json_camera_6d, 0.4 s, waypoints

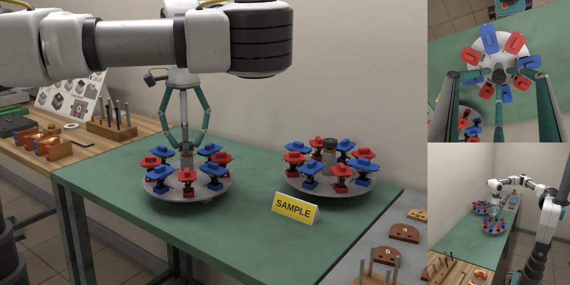R -66 7 993, 2 93 36, -7 -36 93, 42, tips 0 -27 200, 23 14 200, -23 14 199. Base. Camera 496, -3 -93 -36
{"arm": {"position": [-0.066, 0.007, 0.993], "rotation": [-0.998, 0.046, -0.052, -0.065, -0.360, 0.931], "gripper": 0.042, "thumb": [0.000, -0.027, 0.200], "index": [0.023, 0.014, 0.200], "middle": [-0.023, 0.014, 0.199]}, "base": [0.000, 0.000, 0.000]}

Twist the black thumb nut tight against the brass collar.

{"arm": {"position": [-0.066, 0.007, 0.993], "rotation": [-0.995, 0.055, -0.080, -0.095, -0.359, 0.929], "gripper": 0.040, "thumb": [0.000, -0.026, 0.200], "index": [0.022, 0.013, 0.200], "middle": [-0.022, 0.013, 0.199]}, "base": [0.000, 0.000, 0.000]}
